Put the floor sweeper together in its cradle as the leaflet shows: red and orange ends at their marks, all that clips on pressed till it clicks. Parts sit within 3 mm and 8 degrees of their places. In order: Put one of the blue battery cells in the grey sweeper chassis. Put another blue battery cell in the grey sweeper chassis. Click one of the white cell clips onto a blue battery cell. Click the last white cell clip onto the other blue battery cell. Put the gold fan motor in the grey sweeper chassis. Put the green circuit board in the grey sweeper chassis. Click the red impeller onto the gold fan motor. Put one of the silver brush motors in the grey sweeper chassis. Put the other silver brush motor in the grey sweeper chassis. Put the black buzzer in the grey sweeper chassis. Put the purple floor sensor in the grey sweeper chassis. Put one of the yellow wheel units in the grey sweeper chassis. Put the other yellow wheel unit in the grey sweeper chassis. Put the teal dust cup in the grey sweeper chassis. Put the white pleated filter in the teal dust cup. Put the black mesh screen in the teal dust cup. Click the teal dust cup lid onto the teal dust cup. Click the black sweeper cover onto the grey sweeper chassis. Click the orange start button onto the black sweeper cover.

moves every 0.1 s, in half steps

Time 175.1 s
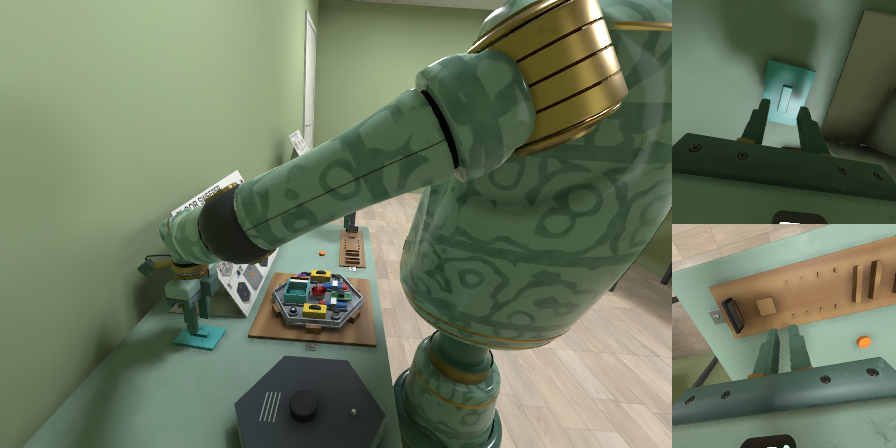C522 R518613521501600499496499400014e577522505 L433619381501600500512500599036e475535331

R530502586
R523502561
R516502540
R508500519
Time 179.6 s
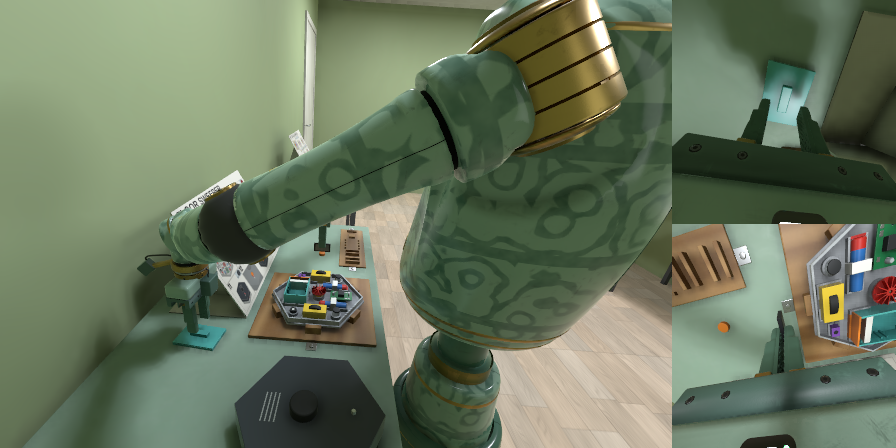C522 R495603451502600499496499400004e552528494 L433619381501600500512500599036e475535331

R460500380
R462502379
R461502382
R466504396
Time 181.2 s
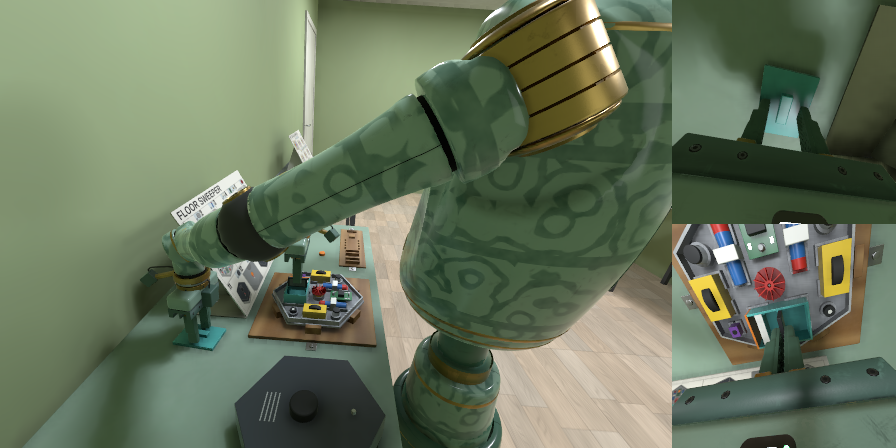C522 R483609415501600500497500400004e530536466 L433626381501600499513500599036e478537337

hold
R500502500
R503506501
R503510501
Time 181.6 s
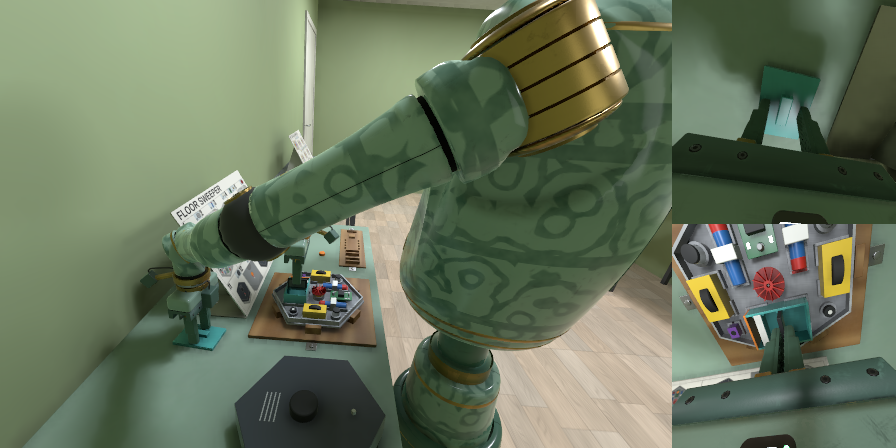C522 R483610415501600500497500400004e530536466 L433626381501600500513500599036e478537338

R503512501
R502508499 L502500499
hold
hold
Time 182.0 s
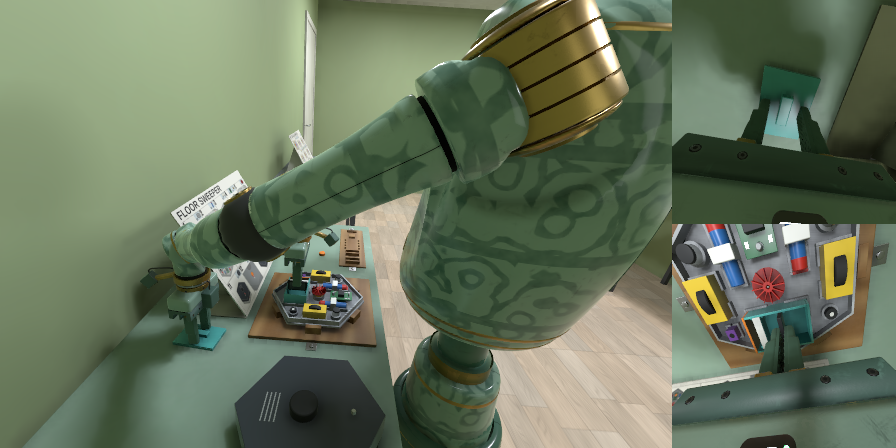C522 R483612415501600500497500400004e530537465 L433626381501600500513500599036e478538337

R500510500
R501520502
R502522499
R500516500
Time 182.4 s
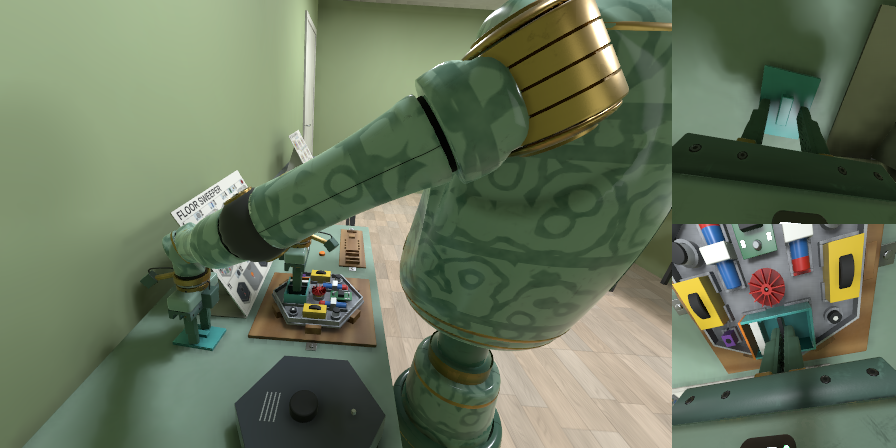C522 R483616415501600500497500400004e531538464 L433626381501600500513500599036e478538337

R500508500501500502500
hold
hold
hold
R500500500500500500522 L500500500501502502464
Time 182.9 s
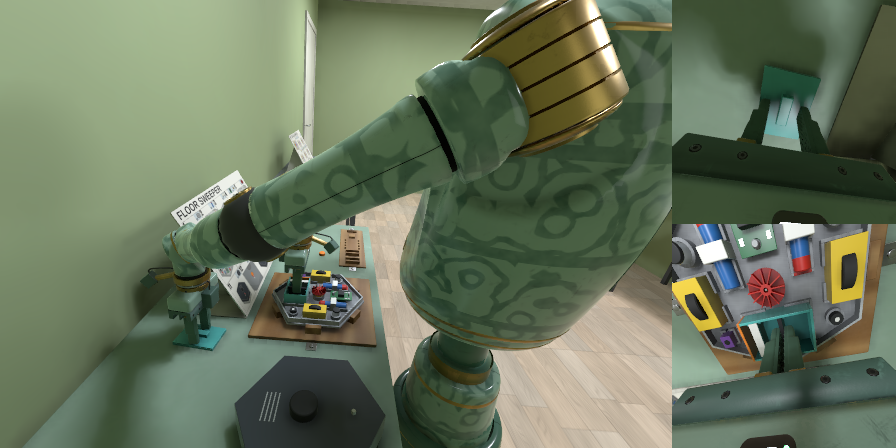C522 R483616415500600501497501400004e531539464 L433626381501600500513500599036e478538337

hold
L502500499500500500500
R502498499
hold
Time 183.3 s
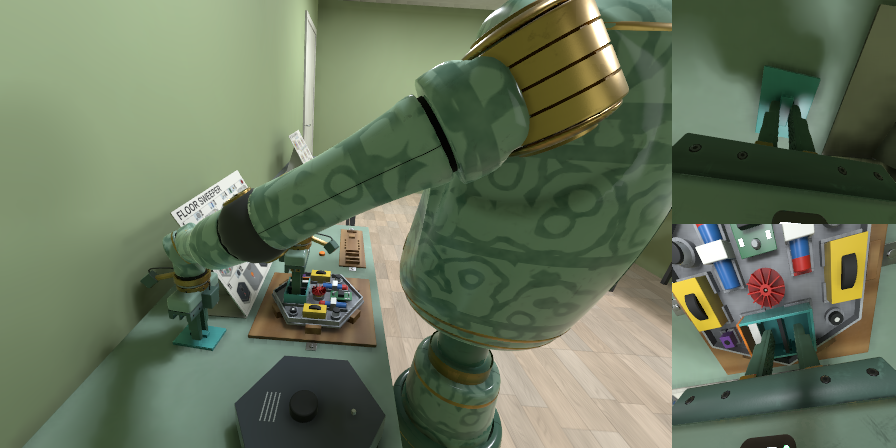C522 R483616415500600501497501400026e531539464 L433627381500600500513500599013e478538337

hold
R500488500 L500488500
R501468502 L501468497
R505462523 L501442494
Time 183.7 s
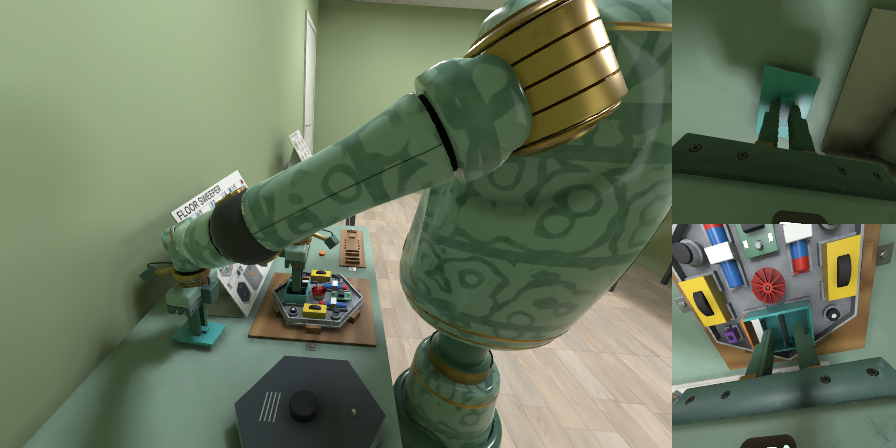C522 R483612416500600501497501400026e530538465 L433622381500600500513500599013e477537334

R513476563 L506420491
R518492598499500498500 L515414476e472462425
R522498617 L534424449e479462402
R523500623 L560446456499518498500
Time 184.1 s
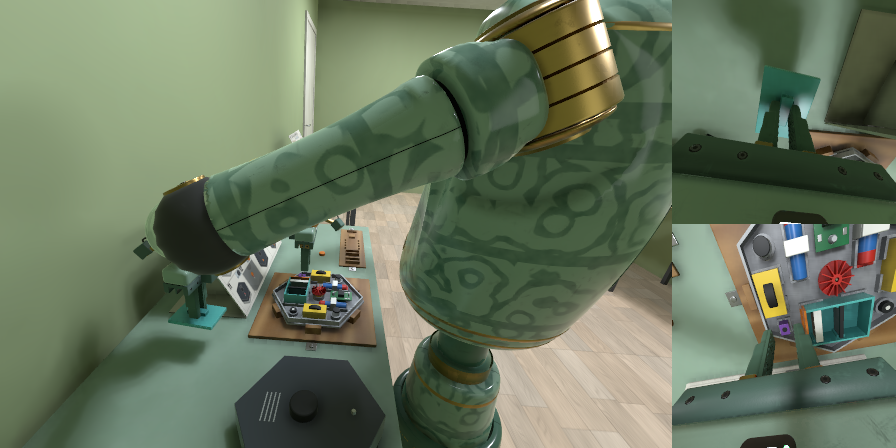C522 R487610437500600500497500400026e538534479 L438606374499600500515500599013e472530316

R526500624 L585476495499548498500
R525500627e557476561 L594494541499570498500
R525502629e553474552 L590500575499580498500
R522502629 L582500592499582498500
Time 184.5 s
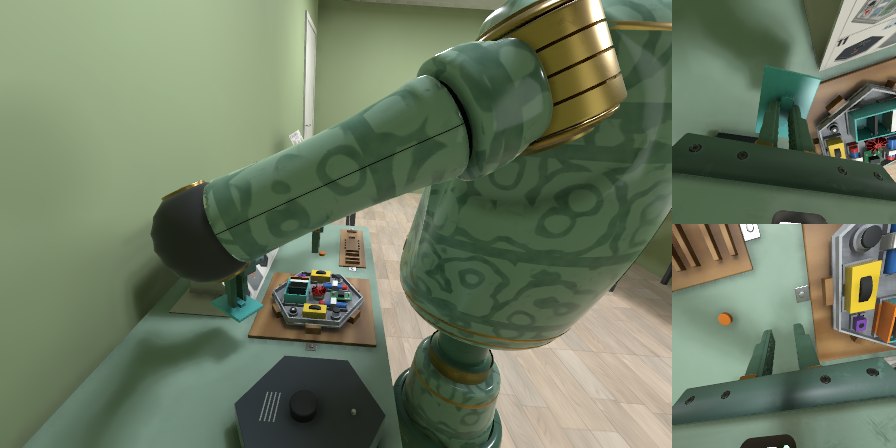C522 R492610465500600500497500400026e551529492 L457604384500600500562500578013e472530314

R523502626 L578500595500580500500
R522512610 L578502595500580500500
R518530582 L578504595500580500500
R510542548500500500500 L571510587500574500500
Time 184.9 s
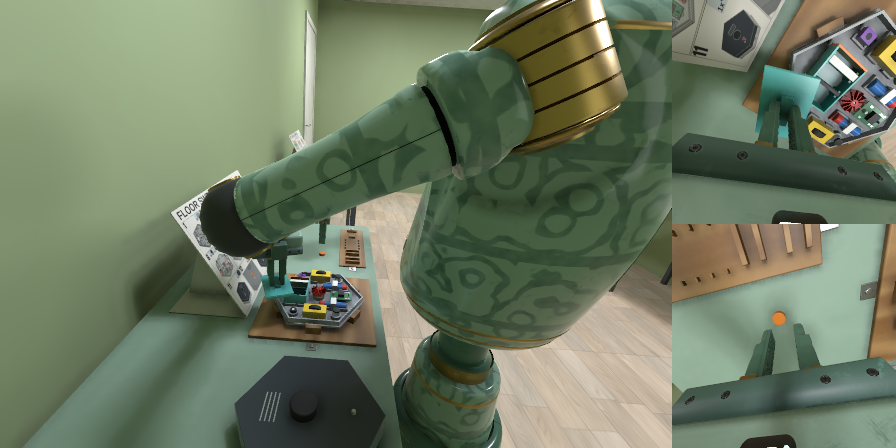C522 R496615486501600500497500400026e559528498 L473605405500600500596500529013e475533332

R503542519 L561514575500564500500
R501530502 L545520554500546500500
R501512497 L529524534501528502500
L514518515503514501500
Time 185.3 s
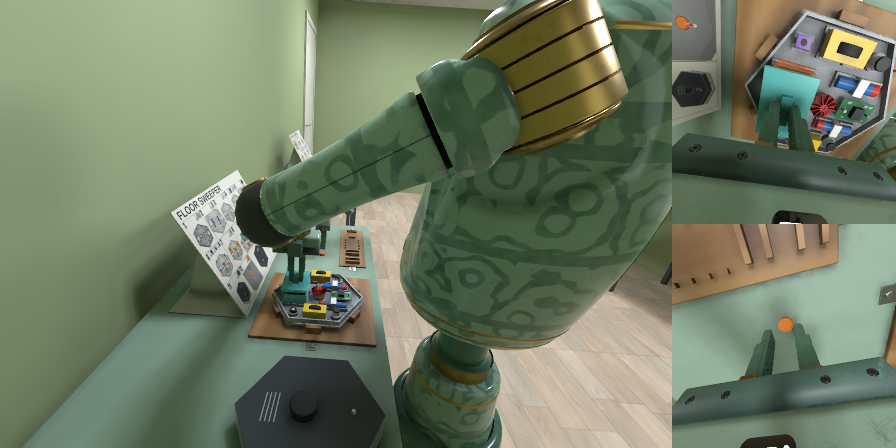C522 R496620487501600500497500400026e559531496 L482610415500600500600500498013e481537345

L505508504
hold
hold
L502508499
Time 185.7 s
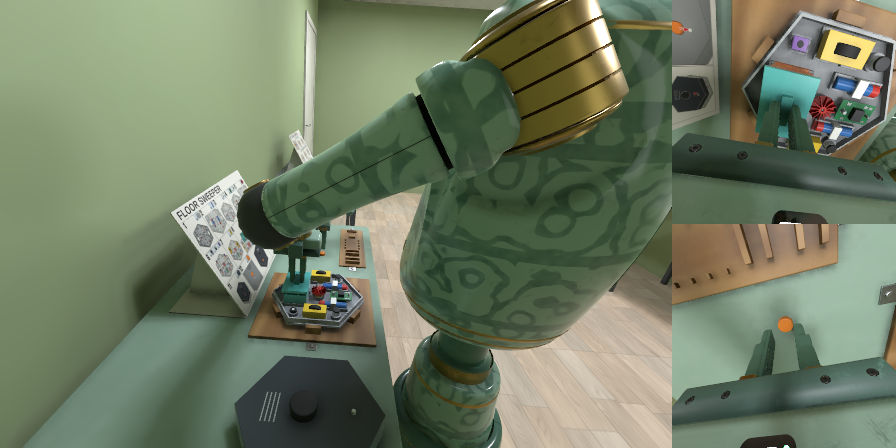C522 R496620487501600500497500400026e559531496 L482610416500600500600500498013e481537345

L502514499499500498500
L501510502
L502504503
R500500500 L501502502
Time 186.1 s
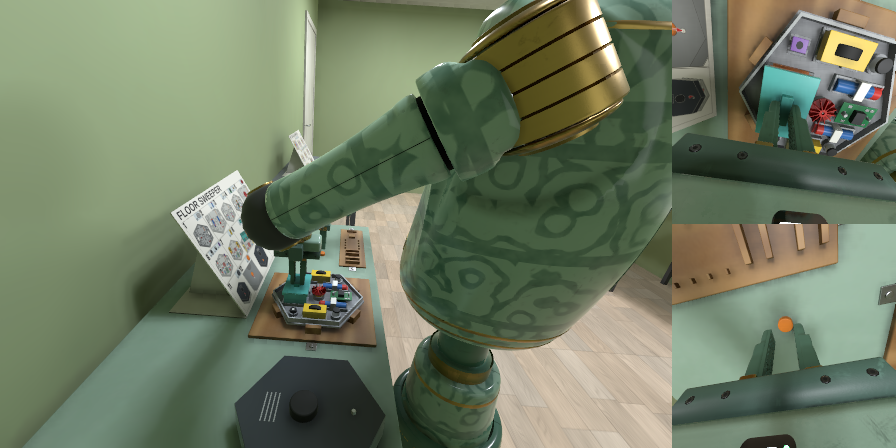C522 R496620487501600500497500400026e559531496 L482612416501600500600499497013e482538346

hold
L500504500
L501508497
hold
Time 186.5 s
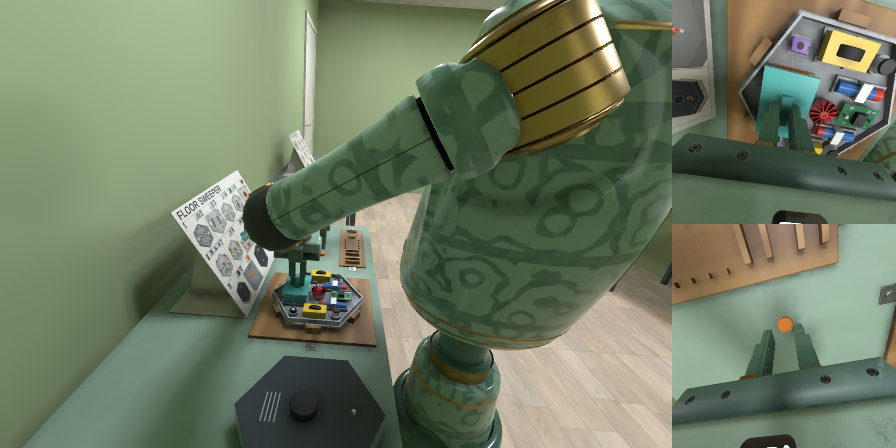C522 R496620487501600500497500400026e559531496 L482613416501600500600499497013e482538347

hold
L502508499
L502512499
L502514499
L501518497
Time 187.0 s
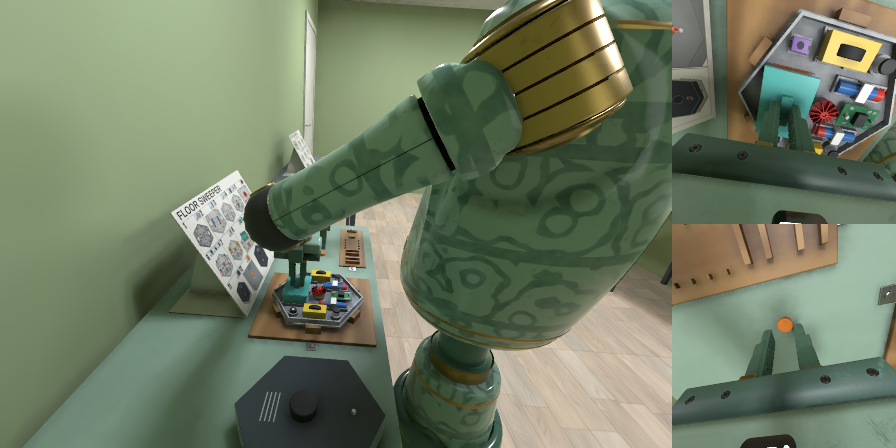C522 R496620487501600500497500400026e559531496 L482613416501600500600499497013e483539347

hold
L502514499
L502508499
L502500499
L502496499
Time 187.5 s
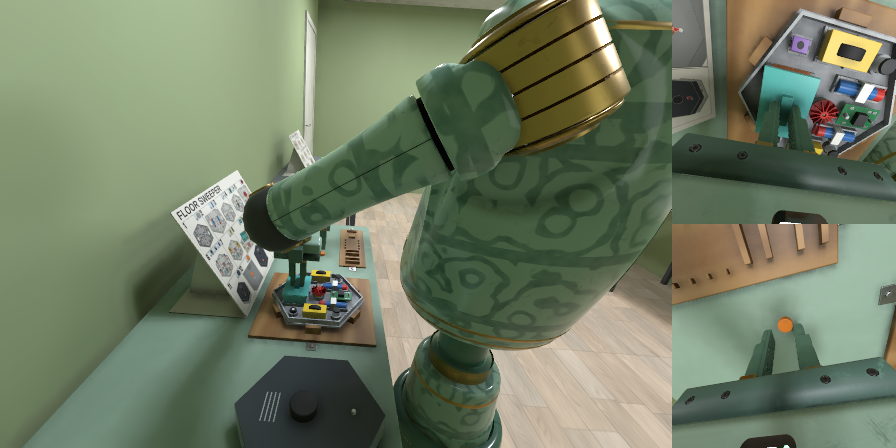C522 R496620487501600500497500400026e559531496 L482613416501600500600499497013e482539346

hold
hold
L500502500
L500504500
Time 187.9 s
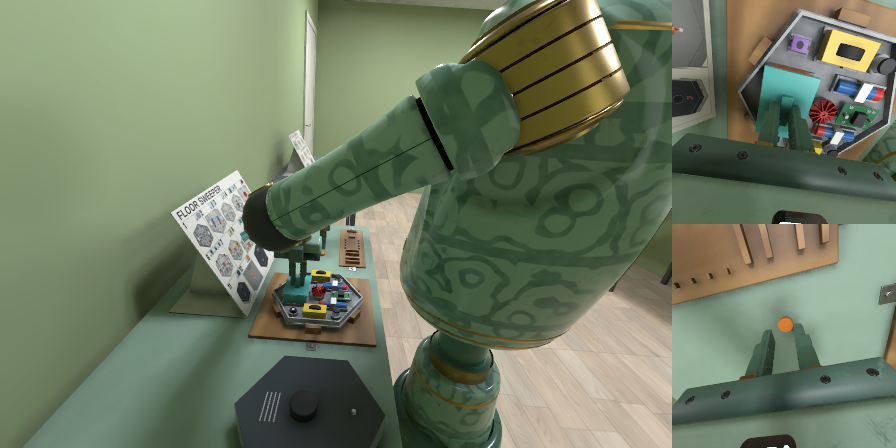C522 R496620487501600500497500400026e559531496 L482613416501600500600499497013e483539347

hold
hold
L502502499500500500524
hold
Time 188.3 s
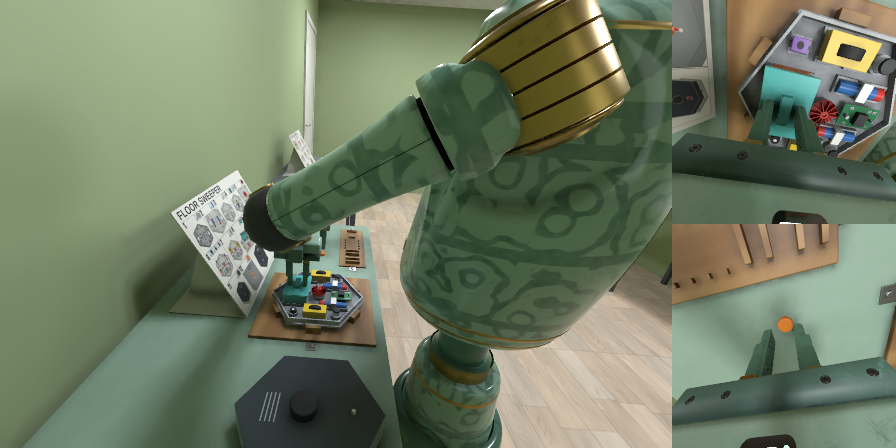C522 R496620487501600500497500400026e559531496 L482613416501600500600499497037e483539346

hold
hold
L502494499
L502480496
L509474485
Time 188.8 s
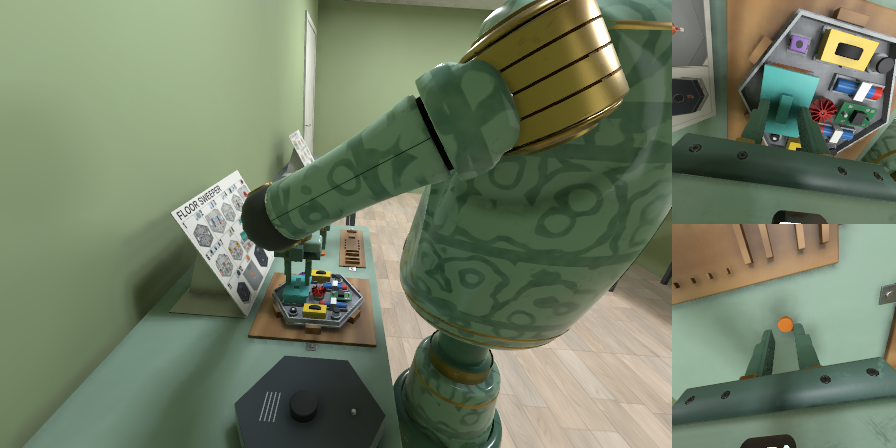C522 R496620487501600500497500400026e559531496 L482612416501600500600499497037e482538346

L524480460
L537492440
L544500428
L542508432497500499500
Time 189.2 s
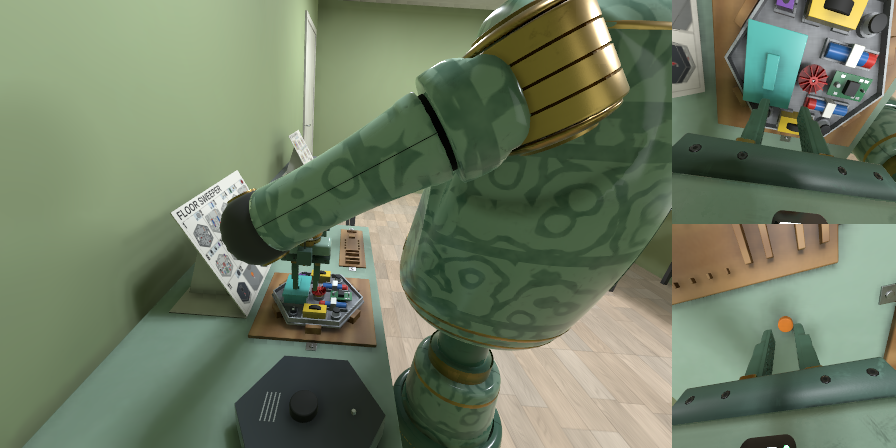C522 R496620487501600500497500400026e559531496 L489609404501600500600499497037e478538335

L537520443
L525526462
L512528482
L504524495
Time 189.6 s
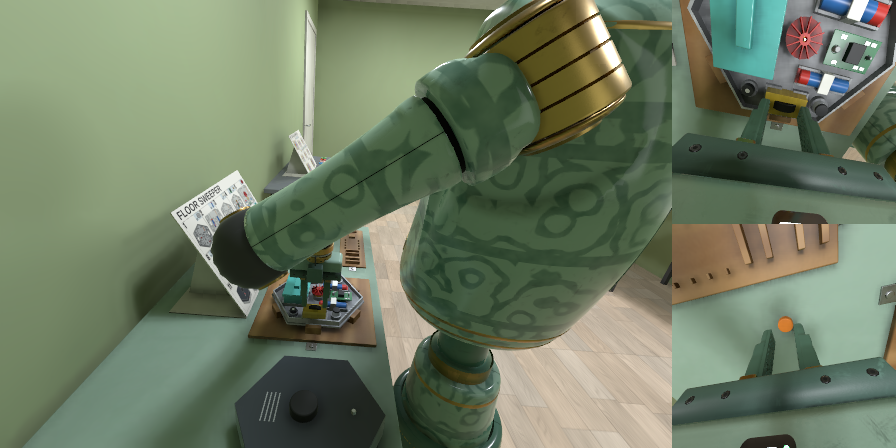C522 R496620487501600500497500400026e559531496 L495614396501600499600499498037e479541328

L500520500
L500516500
L499518498
hold
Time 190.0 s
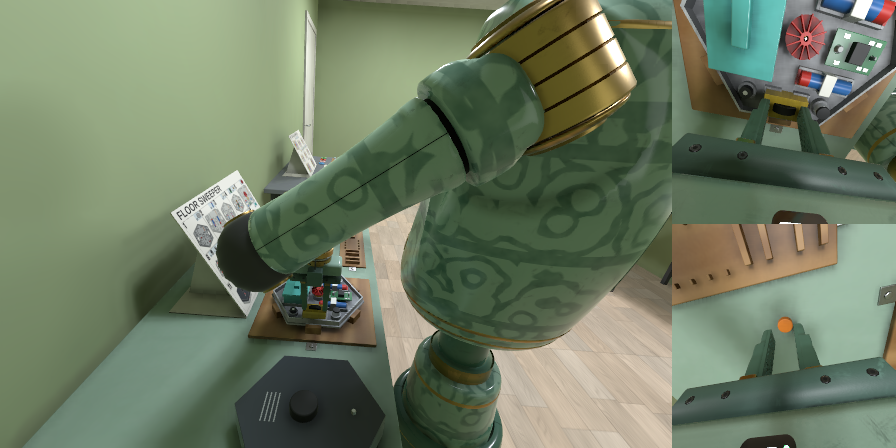C522 R496620487500600500497500400026e559531496 L495615396501600499600499497037e480542328

hold
L499514498
L499506498
L499492498
L499472498
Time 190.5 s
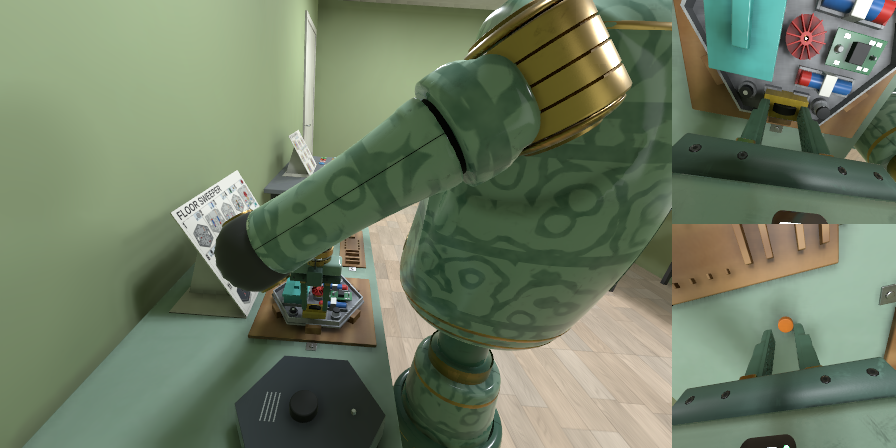C522 R496620487501600500497500400026e559531496 L495615396501600499600499497037e480542328

L502468499
L502482499
hold
hold
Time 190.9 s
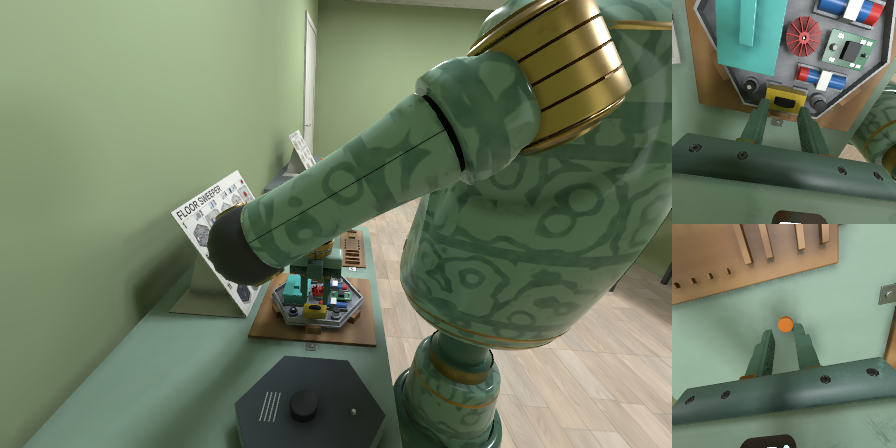C522 R496620487501600500497500400026e559531496 L495611395501600499600499498037e478540328

hold
R502498499500500500518 L501498483500500500532
L501496461
L501496435
